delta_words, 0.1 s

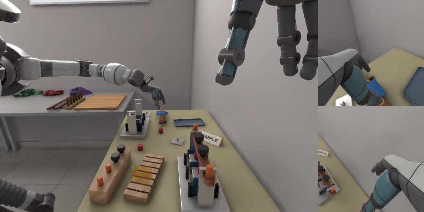R 153 31 247, 0 100 0, 93 0 37, 119, tips 21 -14 152, 30 130 154, 6 130 155. L 7 366 1104, 39 90 -16, -38 0 -92, 53, tips 22 -8 153, 22 -108 155, 9 -54 93. Base. Camera 461, -1 32 95, 100 2 0

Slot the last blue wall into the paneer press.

R right 0 tipaway 0t500500500i500500500m500500500 L down 1 away 1 tipnear 1 cw 10 tipright 3 open 1t500500500i500500500m500500500 B500500500
